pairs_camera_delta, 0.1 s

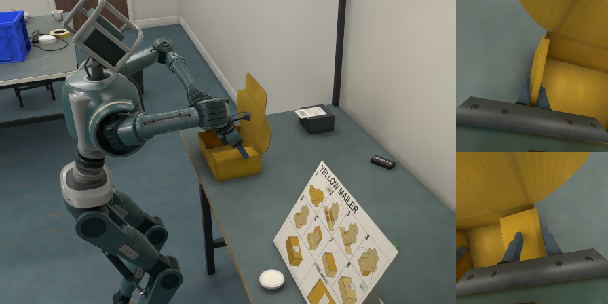R 56 1 1959, 47 68 57, 30 48 -82, 40. L -17 -54 2180, 45 70 55, 29 47 -83, 9. Base. Camera 1090, -4 -86 -51

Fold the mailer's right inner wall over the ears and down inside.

R: position x=+0 y=+2 z=-7 rotation rx=-0.5 ry=-0.3 rz=+1.1 grip=+4 | L: position x=+1 y=+7 z=+6 rotation rx=-0.3 ry=-0.4 rz=+0.3 grip=-8 | base forward=+0 left=+0 turn_left=+0.0
